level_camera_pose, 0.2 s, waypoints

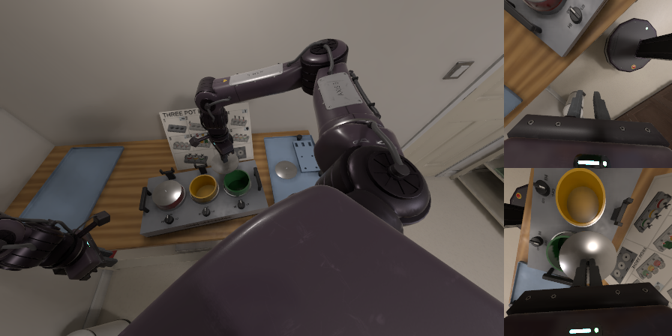R -113 547 425, 0 100 0, -57 0 82, 5. L -406 542 60, 0 100 0, 75 0 -66, 20. Base. Head -45 55. Camera 758, 0 82 57, 100 0 0
R472637356500600500443500582005 L398635265500600500575500434020 B500500500 E500500

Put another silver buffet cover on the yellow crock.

R451640340500600500443500582000 L398635265500600501575500434020 E501500
